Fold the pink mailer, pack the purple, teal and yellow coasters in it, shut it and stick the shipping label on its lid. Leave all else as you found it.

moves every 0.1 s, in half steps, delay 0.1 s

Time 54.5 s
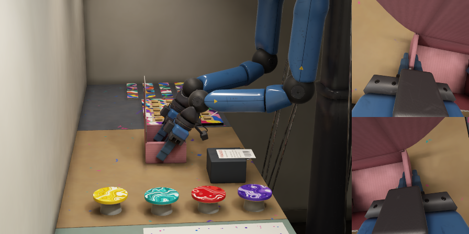C517 R486678744444583496493500600013e588611783 L490676694443582495491500600013e598611677

hold
hold
L496504498500498500509
L496512498
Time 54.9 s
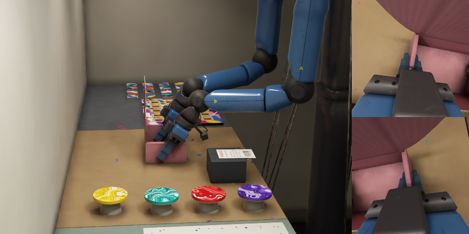C517 R486678744444583496493500600013e587611783 L490676694443582495492500600013e598611677

L500518496
L500526494499498502500
L501530492499498502509
L502534490
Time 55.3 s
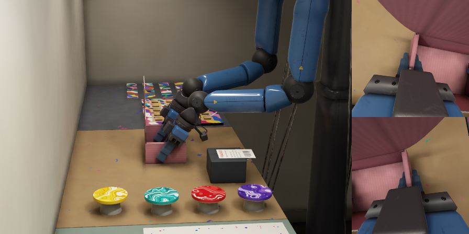C517 R486678745445583496493500600013e587611783 L490677694444583495491500600015e597611677

L502532490
hold
hold
R494498500500496504515 L499510497498500504513
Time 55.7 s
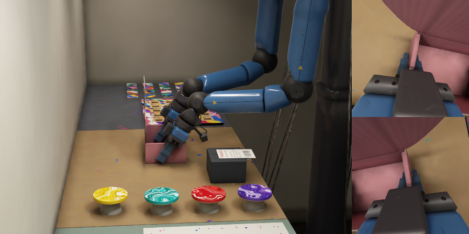C517 R486678745445583496494500600013e587611783 L490678694444583495491500600015e597611677

R489492500500494504500 L497496501
L495492502
R498488499 L499486502
R512458503 L509442499
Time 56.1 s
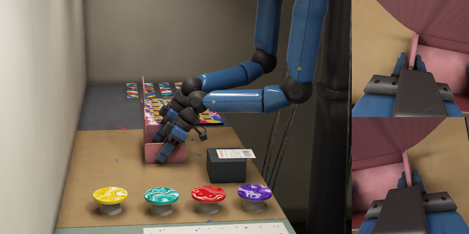C517 R484677744444583495491500600028e588611783 L489677695444583495491500600028e598611677

R519424506498498504507 L519396491501500503510
R519410512496490509500 L538400462
R512408518495480517516 L553430425500500500518
R502412527494472526500 L558466399499502497500
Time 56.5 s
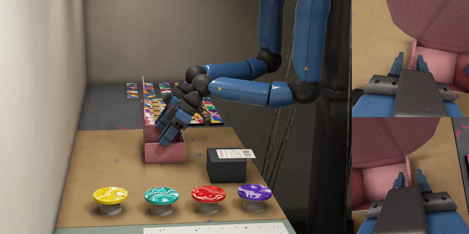C517 R488658747439578489483501599049e597611787 L497657686443582495491500600052e609611675

R493416536489464530517 L555490384499504493524
R488424543488462534500 L550504376499506487500
R486432544490466535500 L547510374499508482524
R487446536493474527500 L547510374498510480500
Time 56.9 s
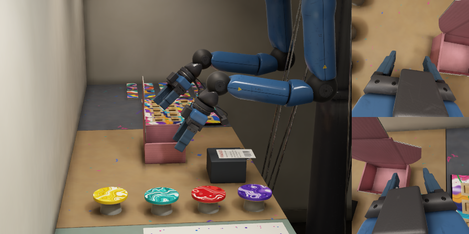C517 R487643754429563467460502591066e608609786 L507656663449586497495501600082e615610680

R489460526495482517500 L554510377499510478500
R495480513 L570510386499510476500
R498494504 L584508392497512475500
L598506402497512475500
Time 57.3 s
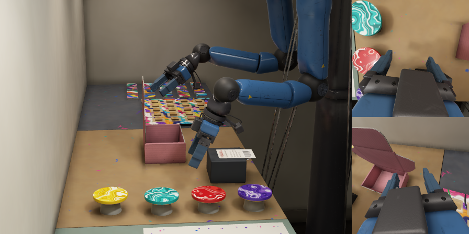C517 R485636759427554457450500586066e608609784 L520658638464593500503501600094e608611682

R502500501499500502500 L605506410497510475500
L614506425499510476500
L622504438499510476500
L621504451499510478500
